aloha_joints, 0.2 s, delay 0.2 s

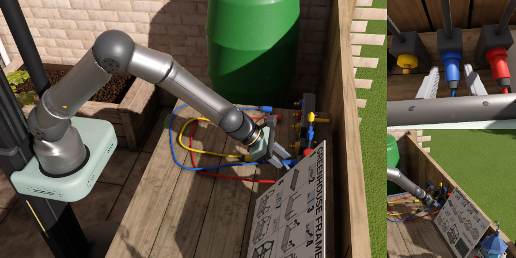R joints 3 42 16 99 -123 16 -59, 739 89 921, 75 1 -66, 2 -100 0, 40. Torso joints 502. Base. Camera 735 -715 1754, -24 71 -66, 96 26 -8
[0.048, 0.725, 0.283, 1.725, -2.139, 0.278, -1.029, 0.36, 0.502, 0.000, 0.000, 0.000]

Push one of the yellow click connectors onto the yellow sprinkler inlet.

[0.032, 0.622, 0.277, 1.824, -2.089, 0.287, -1.028, 0.52, 0.502, 0.000, 0.000, 0.000]
